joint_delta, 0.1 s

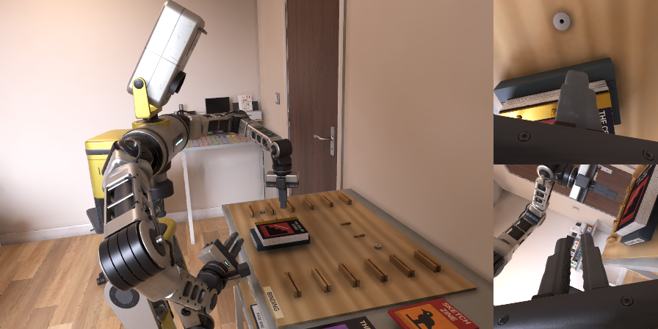R joints 60 68 -127 118 -137 -56 -129, 270 -113 148, 32 93 19, 57 -3 -82, 13. L joints 83 55 -98 110 -99 78 -44, 408 228 104, 0 0 -100, 98 -20 0, 0. Torso joints 464. Base. Camera 372 -983 604, -7 96 -27, 100 6 -5

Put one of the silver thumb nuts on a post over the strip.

R500500500501500501499500 L499506501504499500513500 B500500500
